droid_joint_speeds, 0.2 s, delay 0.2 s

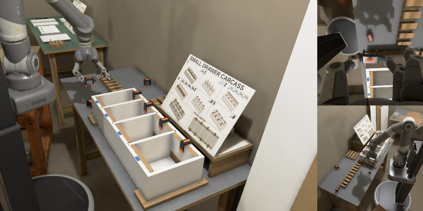R joints -44 -7 -49 143 -21 47 10, 366 -38 195, 3 0 -100, 93 -37 3, 37, tips 0 -31 175, 30 94 177, 0 29 177, -30 97 176. Torso joints 763. Base. Camera -378 -1221 835, 64 58 -50, 69 -72 5

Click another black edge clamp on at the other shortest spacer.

[0.28, -0.08, -0.44, -0.03, -0.16, 0.04, -0.72, 0.85, 0.000, 0.000, 0.000, 0.000, 0.000, 0.000, 0.000, 0.000, 0.000, 0.000, 0.000, 0.000, -0.002, 0.000, 0.000, 0.00]
